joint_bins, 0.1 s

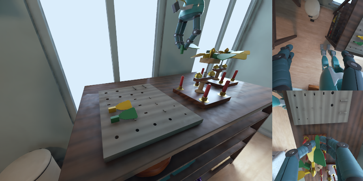R joints 88 99 -67 95 106 -96 32, 420 -469 268, -1 0 -100, 97 -22 -1, 7, tips 0 -13 145, 12 11 146, -12 12 146. L joints 101 66 -53 90 -77 114 -39, 472 244 358, 0 0 -100, 0 -100 0, 126, tips 0 75 145, 12 -74 147, -12 -74 147. Torso joints 471. Base. Head -35 25. Camera 183 -53 254, 74 -52 -42, -57 -82 0

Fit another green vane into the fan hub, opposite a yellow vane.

127 134 129 119 128 124 115 0 128 128 128 128 128 128 128 128 128 128 128 128 128 128 128 128 255 128 128 128 128 128 128 128 128 128 128 128 128 128 128 128
